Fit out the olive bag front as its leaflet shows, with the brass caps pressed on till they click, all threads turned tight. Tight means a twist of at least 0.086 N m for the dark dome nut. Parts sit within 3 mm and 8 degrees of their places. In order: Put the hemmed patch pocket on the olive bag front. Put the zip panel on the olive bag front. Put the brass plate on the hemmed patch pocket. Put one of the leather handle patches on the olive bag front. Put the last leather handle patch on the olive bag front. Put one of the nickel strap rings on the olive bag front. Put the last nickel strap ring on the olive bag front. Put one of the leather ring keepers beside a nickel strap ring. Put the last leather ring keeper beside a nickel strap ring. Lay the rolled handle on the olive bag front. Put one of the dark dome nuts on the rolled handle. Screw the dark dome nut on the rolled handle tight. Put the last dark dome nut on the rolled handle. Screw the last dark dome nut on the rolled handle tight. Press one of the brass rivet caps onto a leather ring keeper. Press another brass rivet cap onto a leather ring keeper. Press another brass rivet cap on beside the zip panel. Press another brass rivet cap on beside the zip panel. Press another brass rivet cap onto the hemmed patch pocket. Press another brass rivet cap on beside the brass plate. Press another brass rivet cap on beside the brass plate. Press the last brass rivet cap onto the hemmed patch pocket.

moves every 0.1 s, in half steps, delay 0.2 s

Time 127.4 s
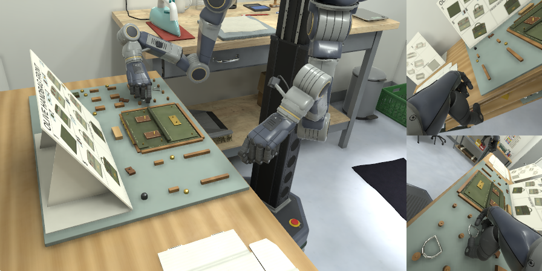C533 R453658544500600501541500409019t518524607i518569608m507545562r490543556l478542551e499644591 L541641435500600500588500548023t517479606i517427608m506456574r490460566l479461560e592646490

R501476502500506500500i499500499m500500506r500499506
R502478504500516500500t499499500m500500506l500500503
R502484504500530500500l500500502
R502490504500548500500m500500503r500500502l500500502
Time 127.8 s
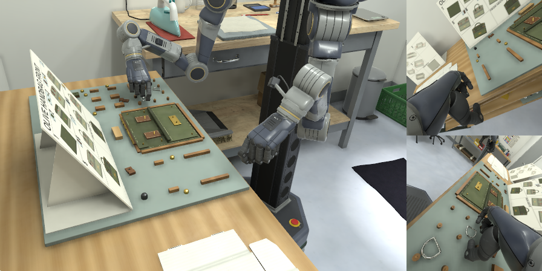C533 R453655544500600501539500408026t517519606i516577608m507544569r490540561l479540556e498644591 L541641435500600500588500548023t517479606i517427608m506456574r490460566l479461560e592646490

R502496504500560500500r500500502
R502498504500564500500
R503498505501564502500
R503498505499564503500l501499501
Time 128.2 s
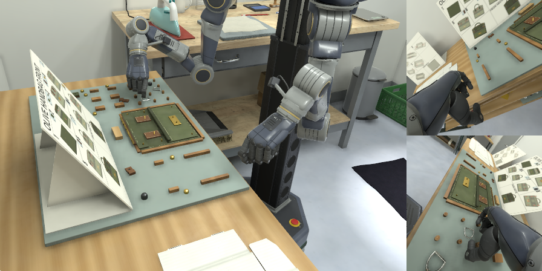C533 R453653545501600500505500400026t516518607i516575608m507544574r490540565l478540559e506646588 L541641436500600500588500548023t517479606i517427608m506456574r490460566l479461560e592646490

R503498505498566501500
R502498504500566500500
R502498504501564502500
R502498504501562502500
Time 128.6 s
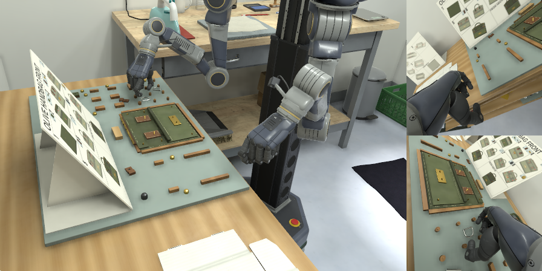C533 R453652546501600500456500410026t516518607i516575608m507544574r490540566l479539560e520647583 L541641435500600500588500548023t517479606i517427608m506456574r490460566l479461560e592646490

R503498505500556500500
R502498504500542500500
R502500504501528502500e520494495
R501500502501514502500
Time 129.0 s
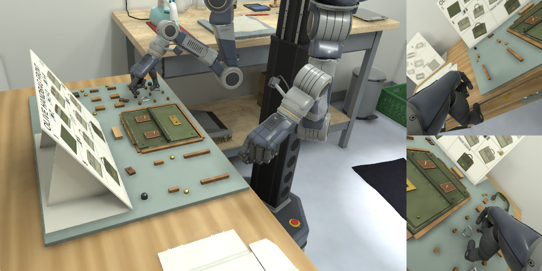C533 R453652547500600500420500440026t516518607i516575608m507544574r490540566l479539560e532646581 L541641435500600500588500548023t517479606i517427608m506456574r490460566l479461560e592646490

R501500502500504500500
hold
hold
R501504497500504500500
